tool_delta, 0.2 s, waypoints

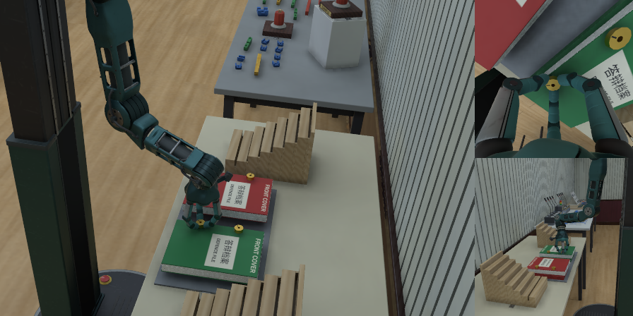R -39 1085 1242, -1 100 0, 19 0 -98, 17, tips 0 -18 151, 13 8 150, -15 9 151. Base. Camera 1900, 3 57 82, 100 -6 0

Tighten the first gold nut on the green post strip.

R501499499500501521498t500527484i469482476m531482476 B500500500
